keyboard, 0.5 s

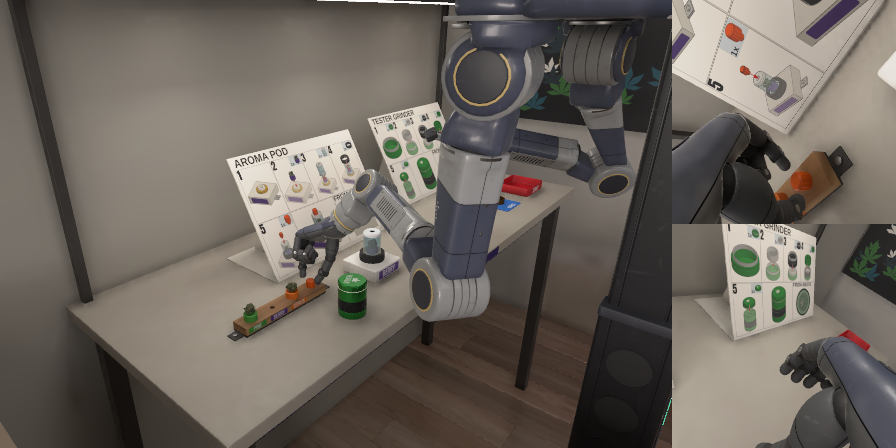R 278 398 1192, -20 94 28, 24 -23 94, 73, tips 15 3 124, 22 91 126, 4 91 125, -13 91 121, -28 93 108. L -59 502 920, -27 91 -31, 75 0 -66, 15, tips 16 -25 124, 16 -67 125, 6 -44 73, -10 -40 65, -21 -40 59. Base. Camera 550, 0 39 92, 100 1 0

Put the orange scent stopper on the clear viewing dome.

L> f9 s1 thumb 0 3 1 index -1 -5 1 middle 0 0 1 little 0 1 1
